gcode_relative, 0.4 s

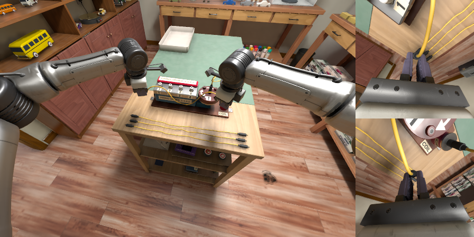R 622 -98 154, 15 -12 -98, 84 -51 19, 12. L 623 253 153, 13 11 -99, -90 -41 -16, 12. Camera 232 15 531, 59 12 -80, 20 -98 0

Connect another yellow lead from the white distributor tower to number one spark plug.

T1 G91 G1 X28.5 Y32.7 Z25.3 A13.8 B-6.4 C-7.9 S0.5
T2 G91 G1 X33.2 Y-15.5 Z24.3 A-14.5 B-4.9 C6.5 S0.2
